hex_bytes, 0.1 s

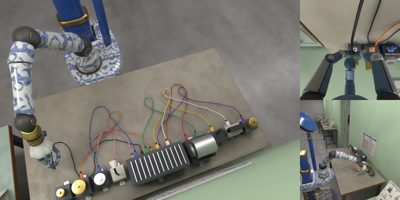R -412 983 106, 15 83 -53, 95 -26 -14, 14, tips 0 -8 146, 11 12 142, 18 -10 95. Base. Camera 1086, 2 92 40, 100 -2 0

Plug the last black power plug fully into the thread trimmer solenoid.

7FC81E7F97D68067DAFF3800800800800800800800800800800800800
